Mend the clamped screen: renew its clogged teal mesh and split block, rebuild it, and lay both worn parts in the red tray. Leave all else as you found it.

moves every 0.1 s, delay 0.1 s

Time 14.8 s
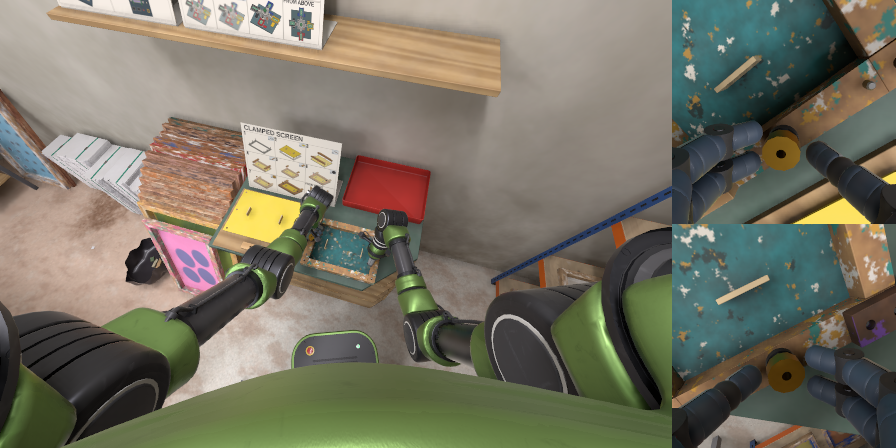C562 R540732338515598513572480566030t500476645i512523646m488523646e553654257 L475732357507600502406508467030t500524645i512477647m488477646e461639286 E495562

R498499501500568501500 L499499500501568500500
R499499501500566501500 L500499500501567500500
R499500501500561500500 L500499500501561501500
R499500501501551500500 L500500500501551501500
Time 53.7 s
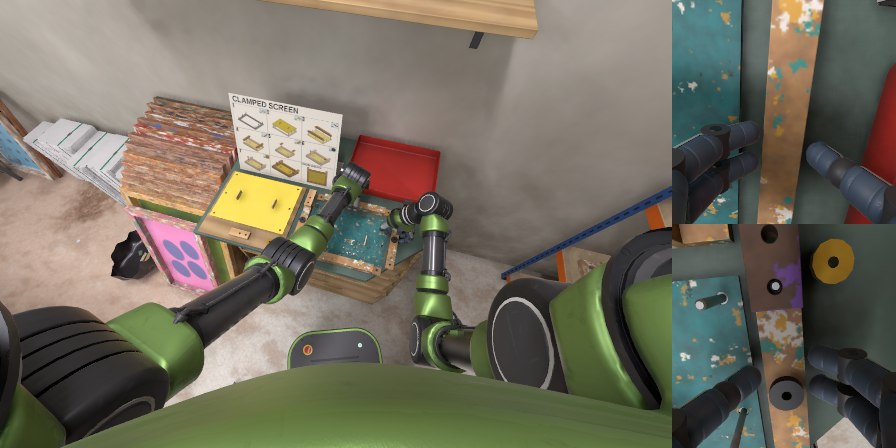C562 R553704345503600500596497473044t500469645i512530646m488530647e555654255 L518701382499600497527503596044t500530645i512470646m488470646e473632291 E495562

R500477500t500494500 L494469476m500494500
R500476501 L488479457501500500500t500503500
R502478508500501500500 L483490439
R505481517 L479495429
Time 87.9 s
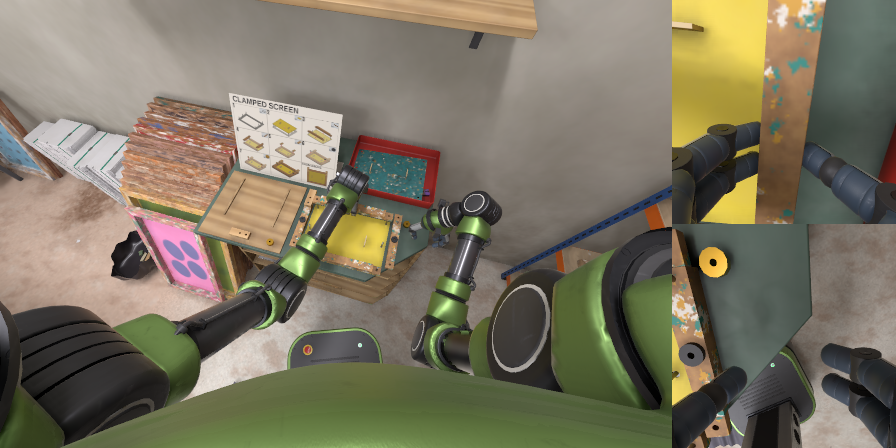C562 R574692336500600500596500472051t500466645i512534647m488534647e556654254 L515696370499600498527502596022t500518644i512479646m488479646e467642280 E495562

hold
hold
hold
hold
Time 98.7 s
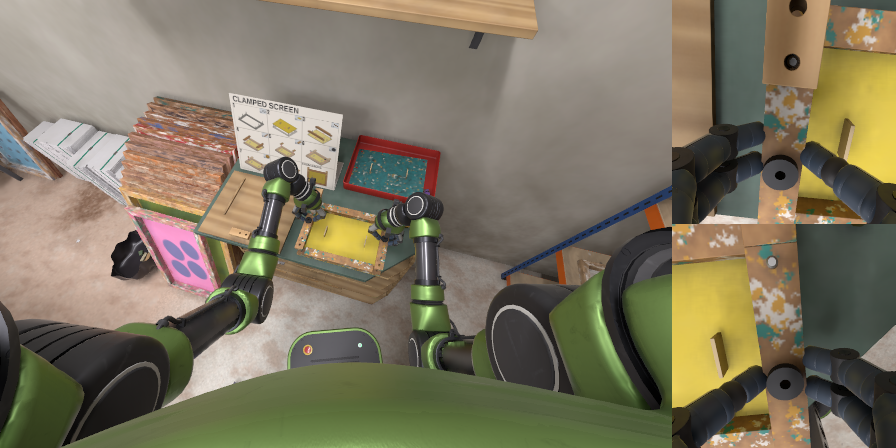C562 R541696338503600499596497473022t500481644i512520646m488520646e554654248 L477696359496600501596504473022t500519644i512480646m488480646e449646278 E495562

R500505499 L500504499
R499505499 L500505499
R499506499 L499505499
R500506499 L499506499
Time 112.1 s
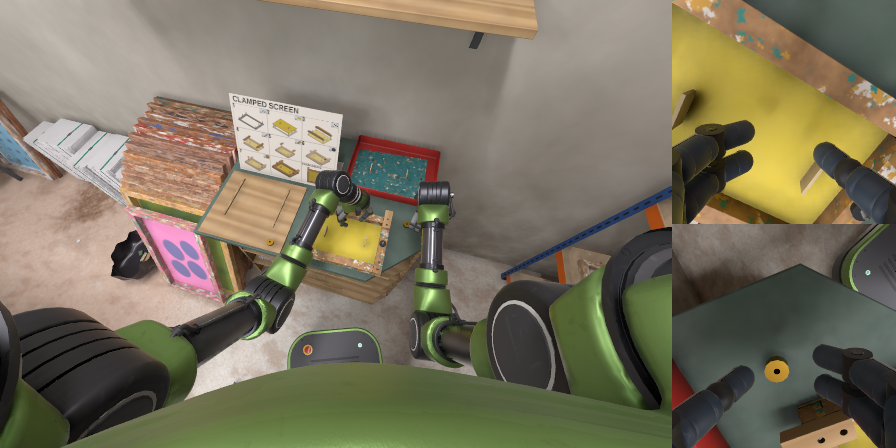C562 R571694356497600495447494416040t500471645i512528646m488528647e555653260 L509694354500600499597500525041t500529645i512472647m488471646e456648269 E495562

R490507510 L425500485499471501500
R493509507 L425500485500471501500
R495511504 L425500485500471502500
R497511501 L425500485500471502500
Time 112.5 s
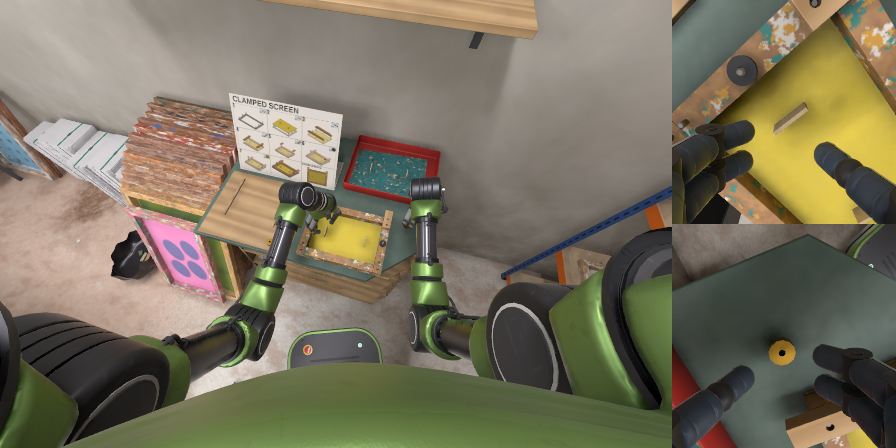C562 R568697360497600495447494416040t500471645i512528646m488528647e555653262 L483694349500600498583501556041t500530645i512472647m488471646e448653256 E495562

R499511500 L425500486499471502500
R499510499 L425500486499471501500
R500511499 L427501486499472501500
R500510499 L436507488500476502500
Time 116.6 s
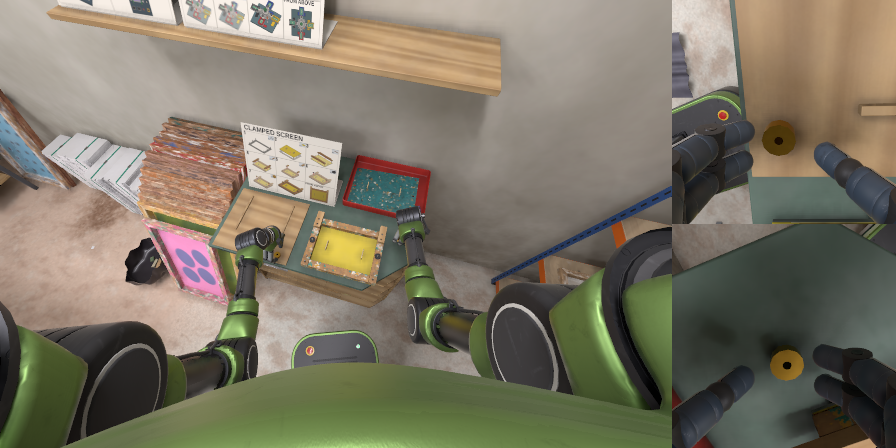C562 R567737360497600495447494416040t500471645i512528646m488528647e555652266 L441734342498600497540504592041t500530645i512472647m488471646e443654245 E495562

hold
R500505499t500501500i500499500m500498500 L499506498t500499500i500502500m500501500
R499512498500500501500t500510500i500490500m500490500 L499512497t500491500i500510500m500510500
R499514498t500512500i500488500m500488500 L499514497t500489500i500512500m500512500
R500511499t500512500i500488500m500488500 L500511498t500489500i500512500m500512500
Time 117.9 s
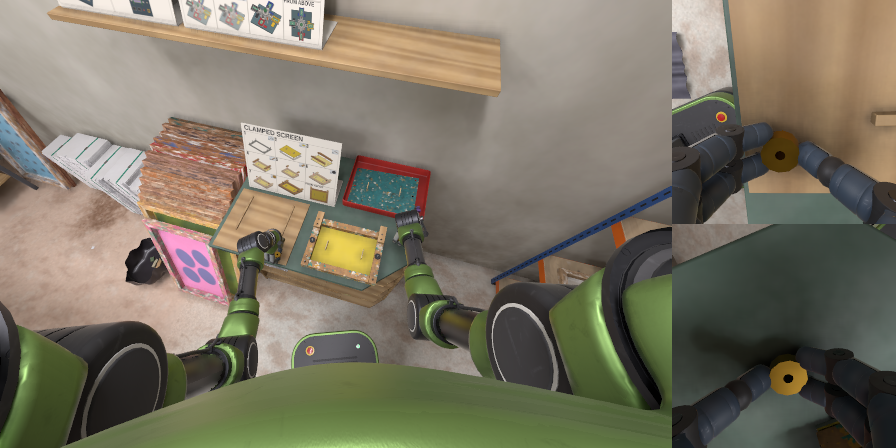C562 R567741360496600495447494416015t500484644i512517646m488516647e555652268 L441739342498600497540503592015t500516644i512484646m488484646e443654245 E495562

R500474499 L500475499
R499469498 L501471499
R496468495500498500500 L509472503500501500500
R490470491500495500500 L521476508499502500500
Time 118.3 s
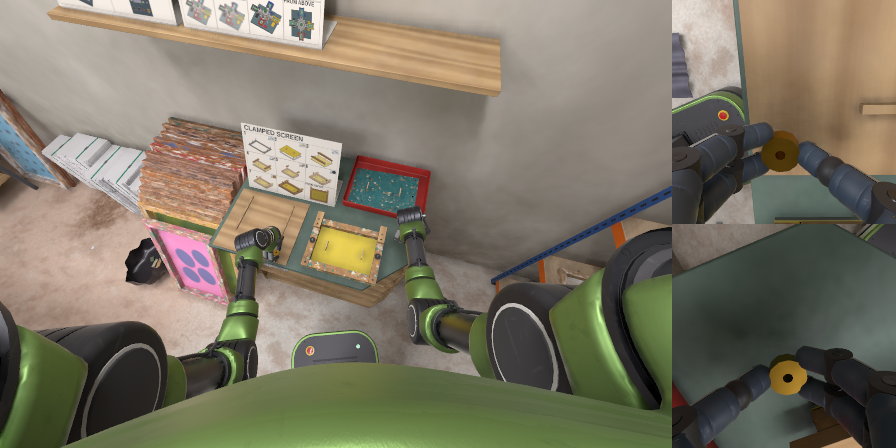C562 R567733360496600495447494416015t500484644i512516646m488516646e555653264 L441731342498600497540503592015t500516644i512484646m488484646e443654243 E495562

R477479481500489500500 L538485516499504500500
R465489470499483500500 L552492522499505500500
R455496461498478500500t500509497i500492497 L561497526499506500500
R451498458498476501500t500511497i500491497m500491497 L563498526499506500500
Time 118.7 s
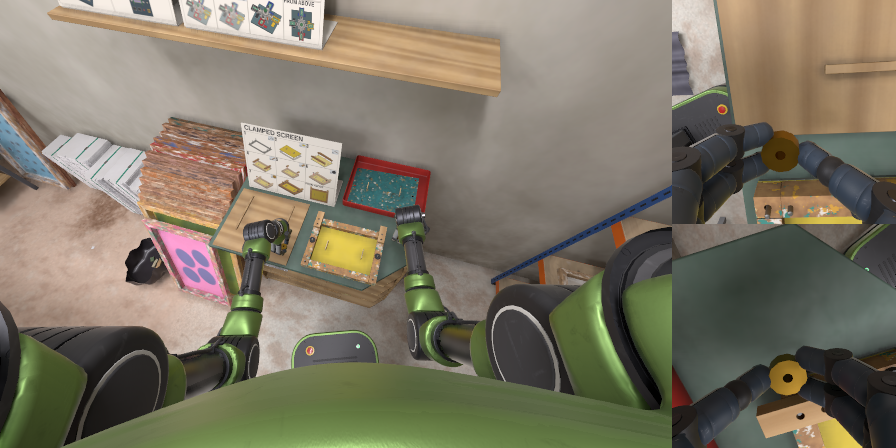C562 R559726353497600494459494409015t500484644i512516646m488516646e554654253 L455727347498600496544505590015t500516644i512484646m488484646e445654250 E495562

R454500461499478501500t500512495i500490496m500490496 L557499523499506500500
R461501467499481501500t500513495i500489496m500489496 L547500519499505500500
R473505477499487501500 L532504513
R484508486 L518507507
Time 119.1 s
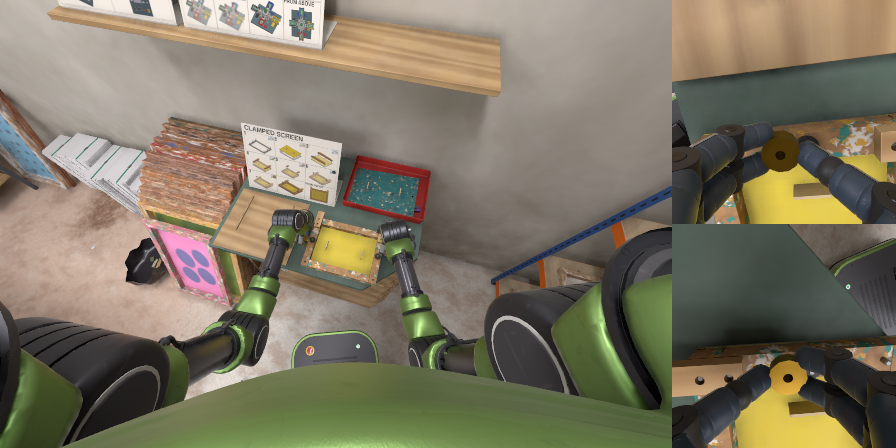C562 R544726341499600492483492402014t500484644i512516646m488516646e554654243 L473727355497600495550506587015t500516644i512484646m488484646e449651261 E495562

R493507493500497501500 L508507502
hold
R499501498
hold
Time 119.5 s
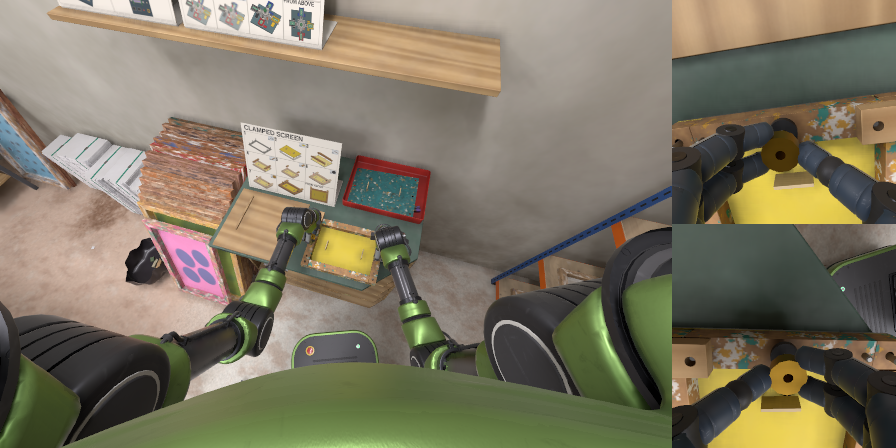C562 R541729338499600492488492401014t500484644i512516646m488516646e555654242 L477729357497600494550506586015t500516644i512484646m488484646e450651263 E495562

hold
L499501499501501500500
L498502500
hold
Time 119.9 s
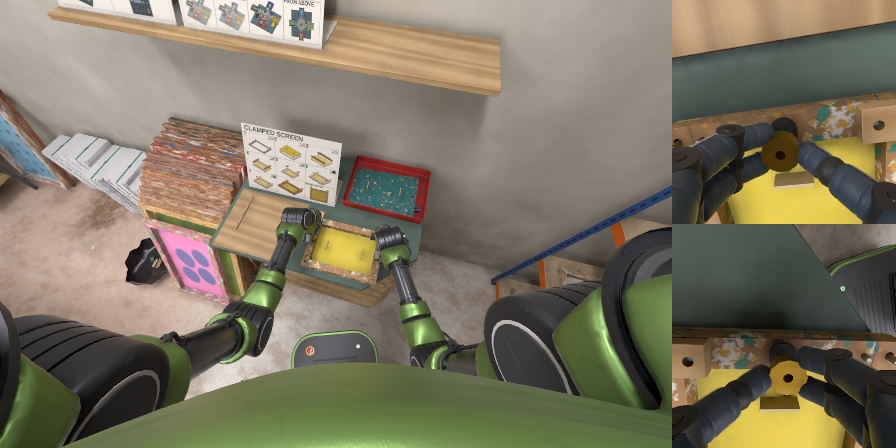C562 R541729339499600492488492401014t500484644i512516646m488516646e555654242 L476729357497600495550506586015t500516644i512484646m488484646e449651263 E495562

hold
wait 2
R500500499 L500500499
R500503499
R500505499499500500500 L500501499
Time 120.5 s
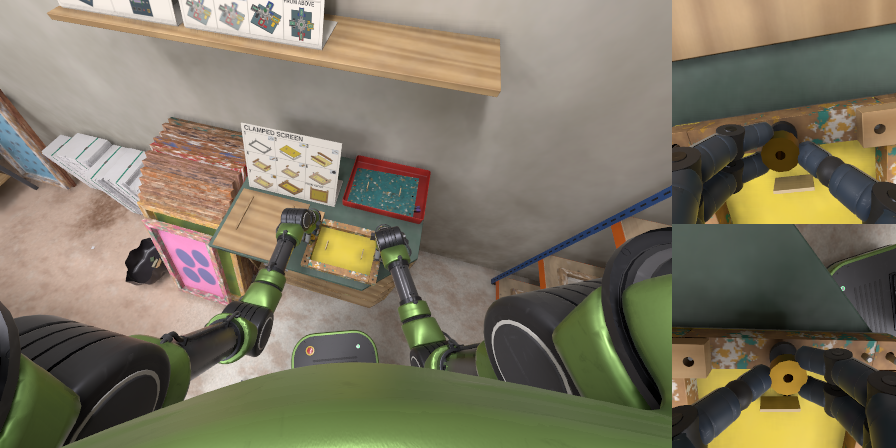C562 R541729339499600492488492401014t500484644i512516646m488516646e555654242 L476730357497600495551506586015t500516644i512484646m488484646e449651263 E495562

R500505499 L500502499
R499505499 L500504499
R499505499 L500505499
R499505499 L500505499
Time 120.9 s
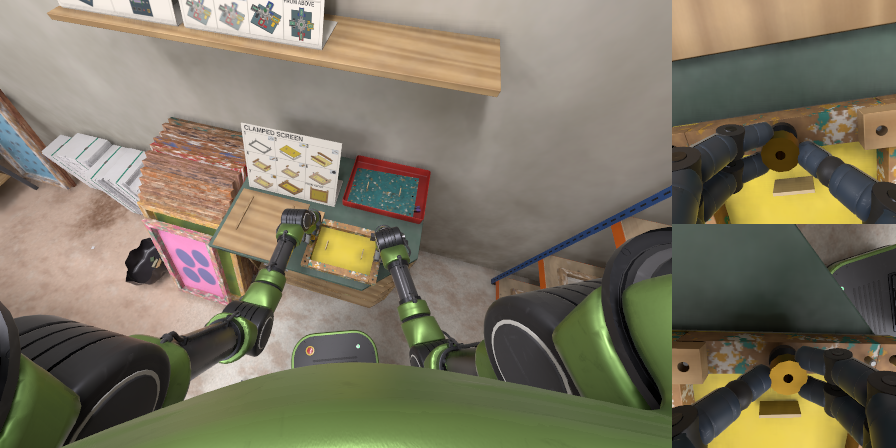C562 R541731338499600491488491401014t500484644i512516646m488516646e554654243 L476731357497600495551505586015t500516644i512484646m488484646e449651263 E495562

hold
L500501499
R499499499 L499499499
hold
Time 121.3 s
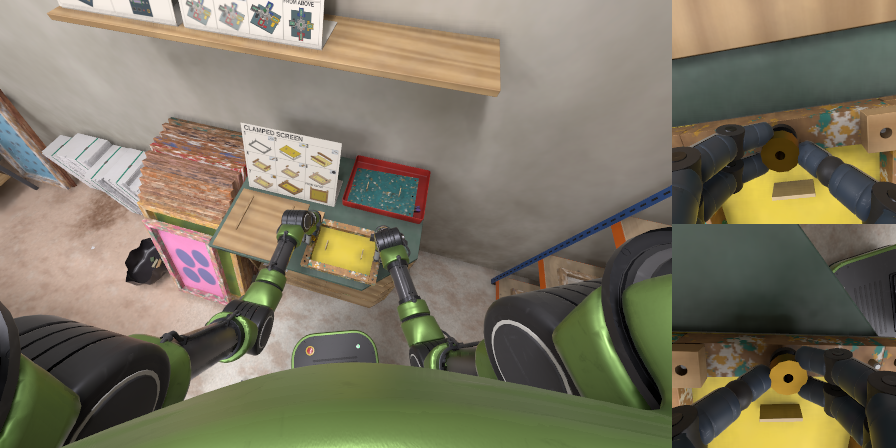C562 R541732339499600491488491401014t500484644i512516646m488515646e554654244 L476732357497600495551505586015t500516644i512484646m488484646e449651264 E495562

hold
hold
hold
hold
R500499499500511500500t500514494i500487494m500487495 L500499499500511500500t500486494i500512495m500512495
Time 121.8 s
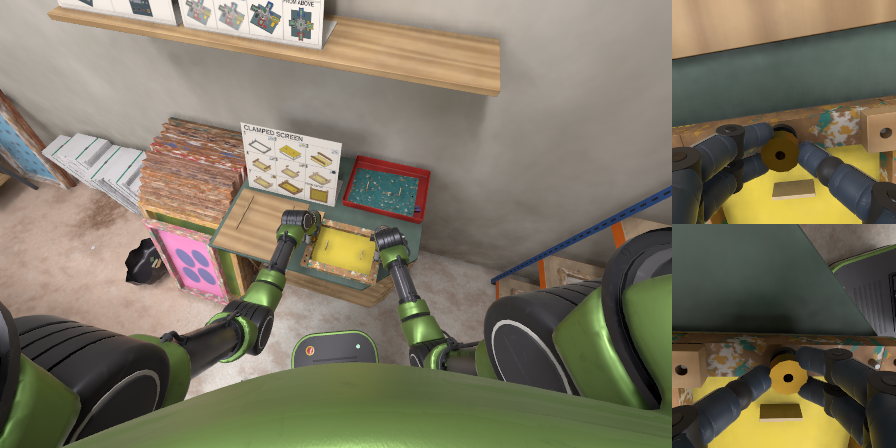C562 R541732339498600491488491401014t500484644i512516646m488515646e554654243 L476732357497600495551506586015t500516644i512484646m488484646e449651263 E495562

R500499499500525500500t500517493i500484494m500485494 L500499499500524500500t500484493i500514494m500514494
R500500498500542500500i500484493 L500499498500541501500t500483492i500515494
R501500498500555500500 L500499498500554500500t500482492m500515494
R501500498500564500500t500518492 L500499498500564500500i500515494
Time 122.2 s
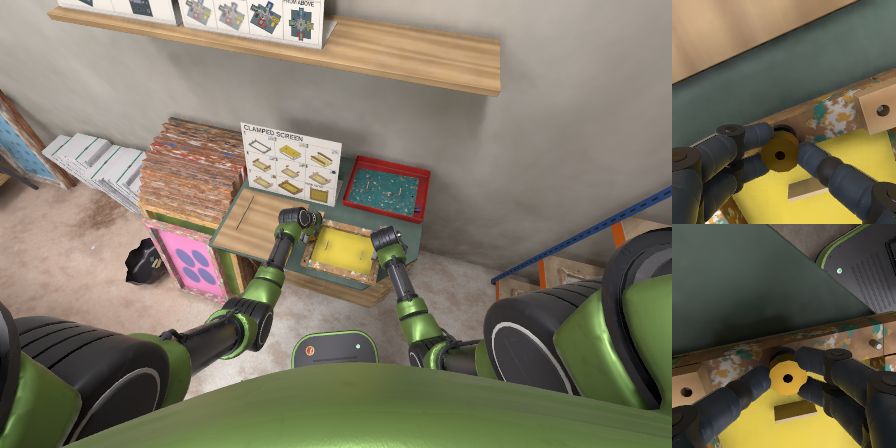C562 R541732338494599492450490414014t500484644i512516646m488515646e554654245 L476732356494600497580507559014t500516644i512484646m488485646e449650266 E495562

R502499498500568499500 L500499498500568499500
R501500498499570500500 L500499498500570499500
R501500498498570502500 L500499498500570499500
R501500498499570504500 L500499498499570499500
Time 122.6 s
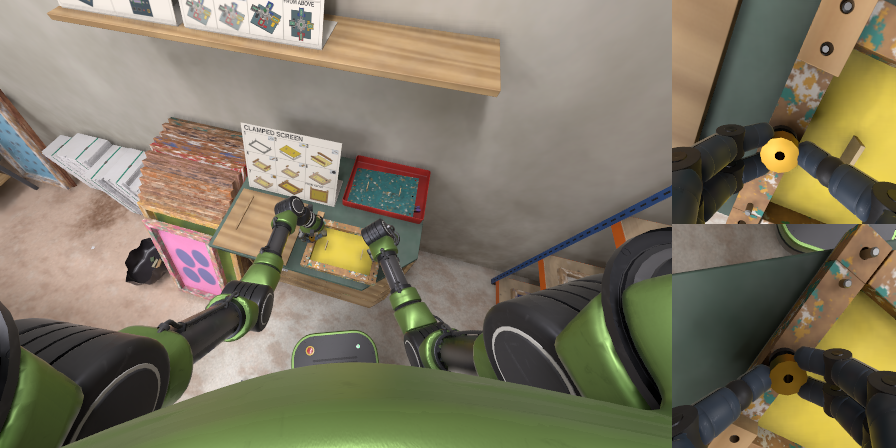C562 R542732338489599499403489477014t500484644i512516646m488515646e552654253 L476732356494600502598507483014t500516644i512484646m488485646e450646277 E495562

R501500498499570505500 L499499498499570500500
R500500497500570505500 L499499498499570500500
R500500497501570505500 L499499499499571500500
R499500498501570503500 L499499499499571500500
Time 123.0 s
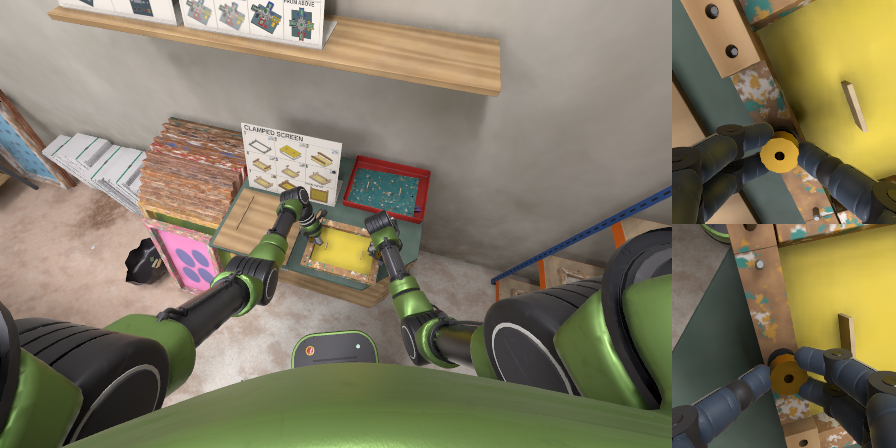C562 R542732337486598510418483555013t500485644i512516646m488515646e552654259 L476732356498600507554507416014t500516644i512485646m488485646e453639290 E495562

R498500498500571502500 L499499499499570501500
R498500499500571502500 L499499498499570501500
R498500499500570501500 L499499499499570501500
R498500499499570501500 L499499499500571501500
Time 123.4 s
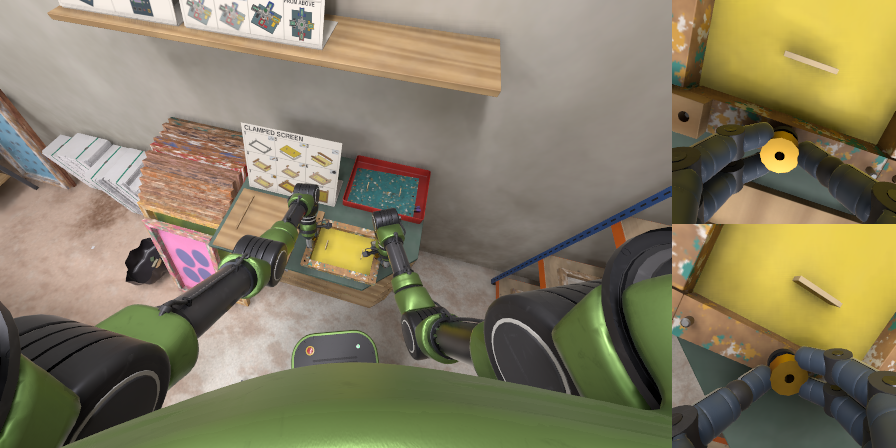C562 R542732337500598519496481598013t500485644i512516646m488515646e552653260 L476732356504600506465507407014t500516644i512484646m488485646e459633296 E495562

R498500500499570502500 L500499499500571501500
R498500500498571502500t500516493m500484493 L500499499501571502500
R498499501498571503500 L500499499501570502500
R498499501497571504500 L500499499501570502500
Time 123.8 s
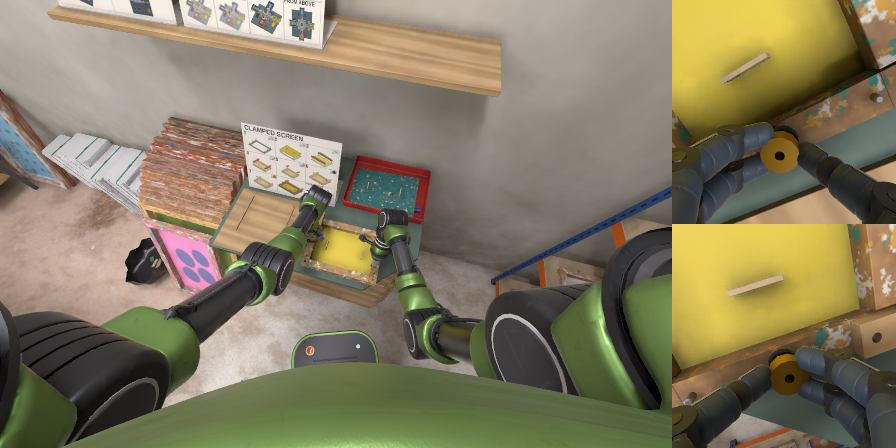C562 R541732337511599513562483577013t500485644i512516646m488515646e553654259 L476732356507600502412507453014t500516644i512485646m488485646e462638289 E495562

R499499501498570506500 L500499499501570501500
R499499501499570506500 L500499500501571501500
R499499501500570506500 L500499500501571501500
R500499500500570504500 L500499500502571501500
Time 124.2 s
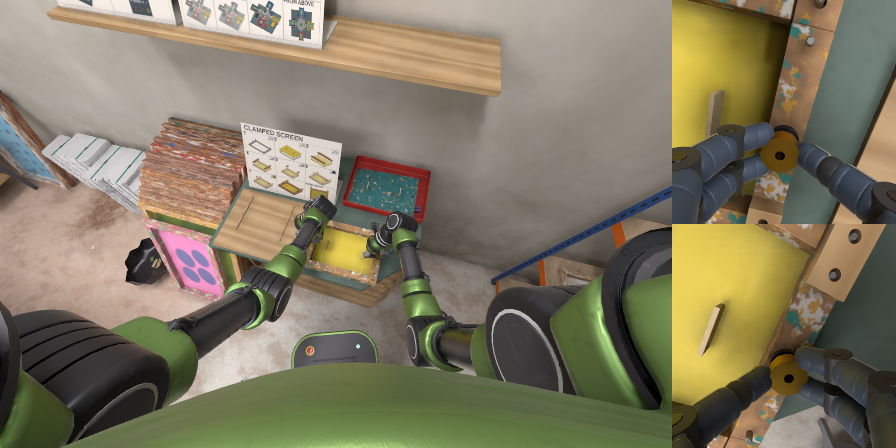C562 R541732337511599501599489506013t500485644i512516646m488515646e554654254 L476732356506600496406507533014t500516644i512485646m488485646e459645277 E495562

R500499500501570502500 L501499499502571500500
R500500500501569501500 L501499499502569500500
R499499500501566500500 L500499499502566500500
R499499500501556501500 L500499500502557500500
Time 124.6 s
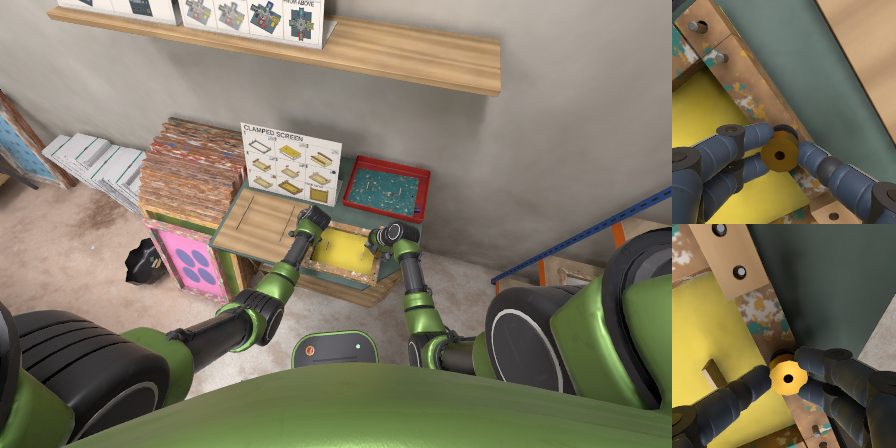C562 R541732338506600492566490425013t500484644i512516646m488515646e554654246 L476732356501600492468508595014t500516644i512485646m488485646e454650266 E495562

R499499500502544500500 L500499501502545500500
R499499500502527500500 L500499501502528499500
hold
hold
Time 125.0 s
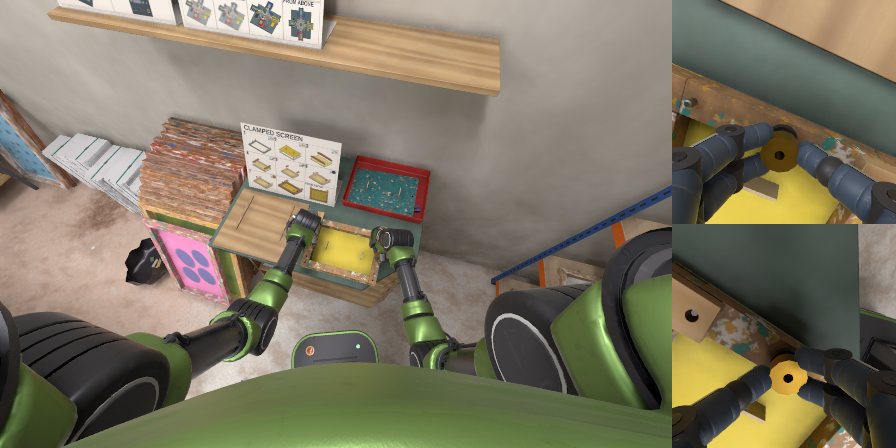C562 R541732338503600492540492409013t500484644i512516646m488515646e554654243 L476732357499600494500506600014t500516644i512484646m488485646e451651264 E495562

hold
Lt500484493i500516493
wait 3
R499499500500498499500t500508497i500492497m500492497 L499499500500499500500t500491497i500508497m500508497
R499499500500496499500t500501500i500499500m500499500 L499499499500496500500t500499500i500501500m500501500
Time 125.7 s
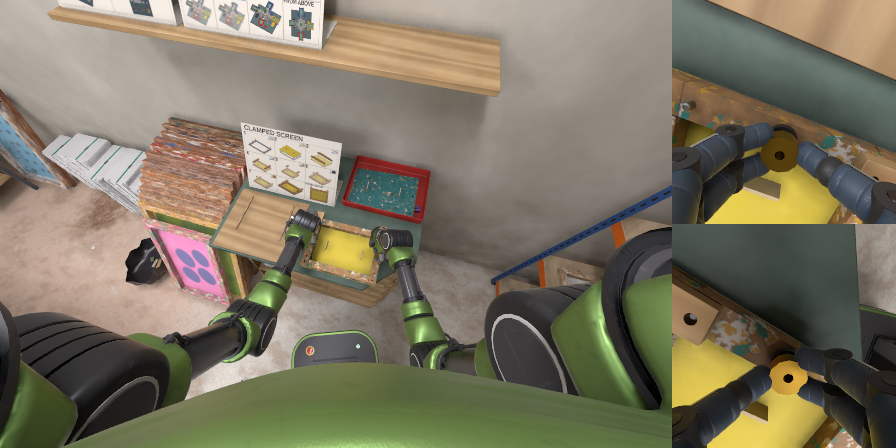C562 R541732338503600492539492408014t500484644i512516646m488515646e554654243 L476732357500600494500506600015t500516644i512484646m488484646e451651263 E495562

R499498499500487499500t500498500i500501500m500501500 L499499499500488500500t500502500i500499500m500499500
R499497499500476499500t500497500i500502500m500502500 L499499499500477500500t500503500i500498500m500498500
R499497498499460499500t500496500i500503500m500503500 L499499498500461500500t500503500i500496500m500497500
R499498498498447498500t500495500i500504500m500506500 L499499498500447500500t500503500m500497500
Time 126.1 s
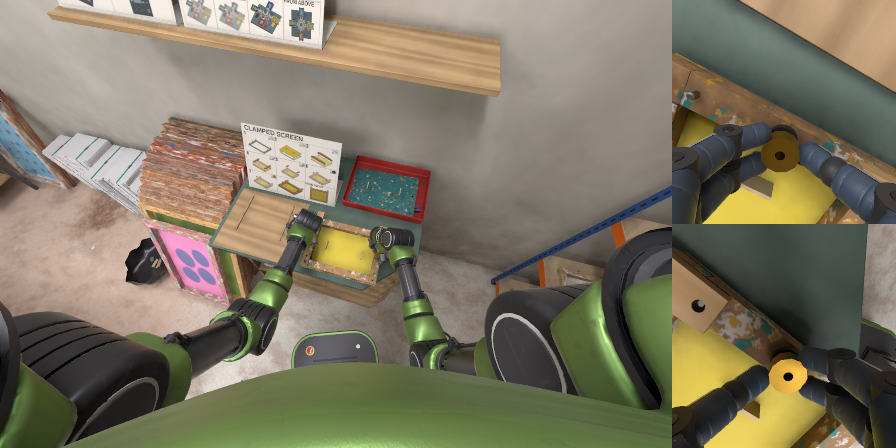C562 R541732338506600493560491420020t500481644i512519646m488518646e554654244 L476732357502600494476507597021t500519644i512482646m488481646e452650265 E495562

R498499498498437498500t500494501i500504500m500507500 L498499498500437501500i500497500
R498499498499433497500t500496501m500505500 L498499499501433501500
R498499498499431497500m500502500 L499499499501431501500i500498500m500499500
R499499497500431497500 L499498498500431501500t500501501i500498500m500498500
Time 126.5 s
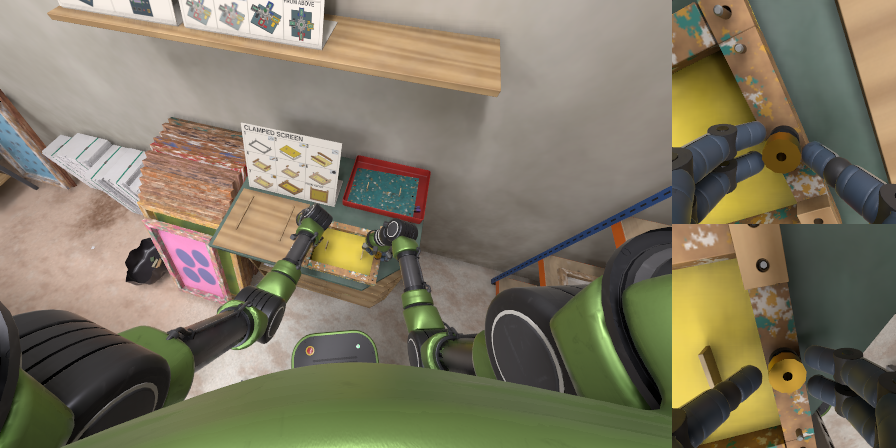C562 R540731338514599499598486484030t500476645i512523646m488524646e553654251 L475732356506600497416506554025t500521644i512479646m488479646e457647272 E495562

R499500496500431497500 L499498497500430501500t500502501m500498500
R500500496500431496500 L499498497499430501500t500503501m500498500
R501500496501431497500 L500499497499430501500i500499500
R501499497501431497500 L500498497499431500500m500499500
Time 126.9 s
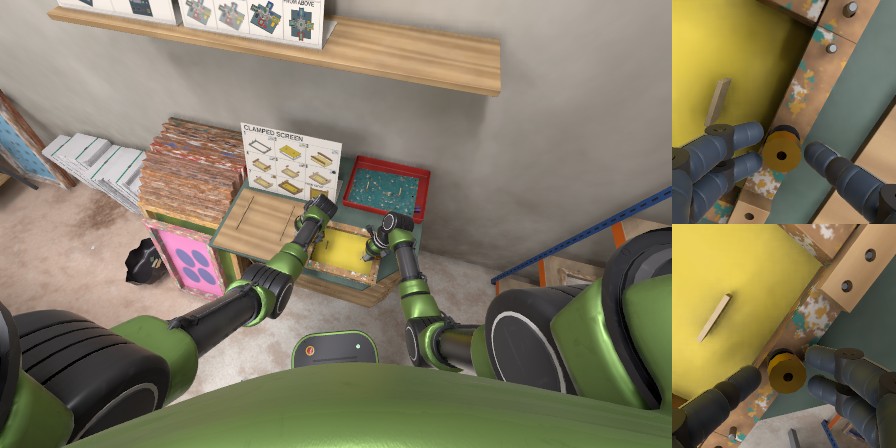C562 R541732337513598514571481568030t500476645i512523646m488524646e553654257 L475732356505600503407506465030t500524645i512477646m488477646e461640285 E495562

R501500497501431498500 L500498496499431500500
R502499498500430499500 L500498496499431500500
R502499498500431499500 L500499497499430499500
R502499498499431500500 L501499497499430499500
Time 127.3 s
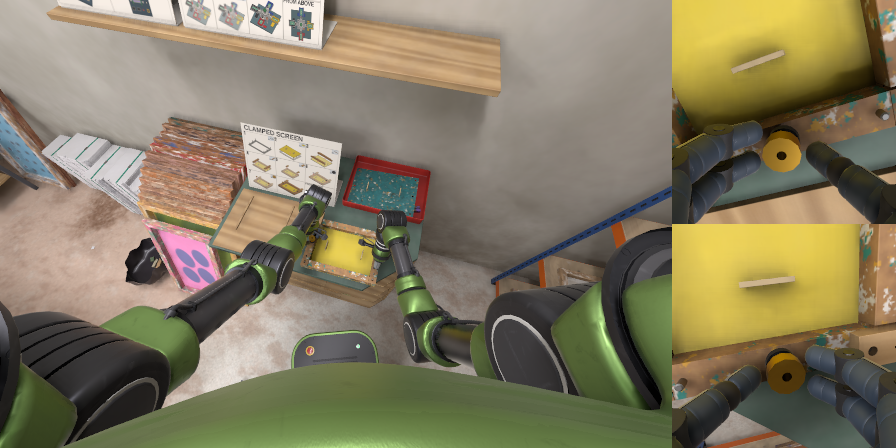C562 R541732337501598520509480598030t500476645i512523646m488524646e552654259 L476732355502600506452506412030t500524645i512477646m488477646e461634294 E495562

R502499499499431499500 L501499498499430499500
R502499500500430499500 L501498498499431499500
R501499500500430499500 L501498499500431498500
R501500500500431499500 L501499498500431498500
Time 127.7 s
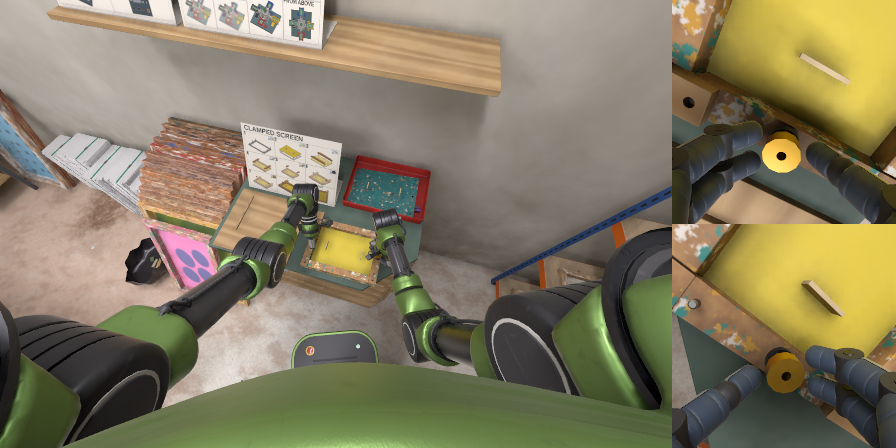C562 R542732337486598515434480573030t500476645i512523646m488524646e552654258 L476732355497600505532506405030t500524645i512477646m488477646e455636293 E495562

R501499500500431499500 L501499499500430499500
R501499501501431499500 L501499499500430499500
R501499501501431499500 L501499500500430499500
R500500501501430499500 L501499500501430499500
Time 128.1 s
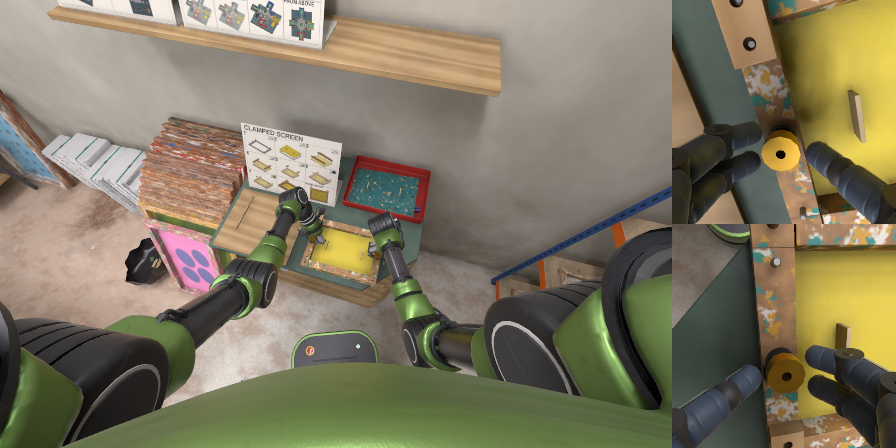C562 R542732337480598500402480501030t500476645i512523646m488524646e552654255 L476732355494600501591506459030t500524645i512477646m488477646e451643282 E495562

R499499502501430499500 L501499501501430499500
R498499501501431499500 L500499501501431499500
R498499501501432500500 L500499501502432499500
R498499501501435500500 L500500501502435500500
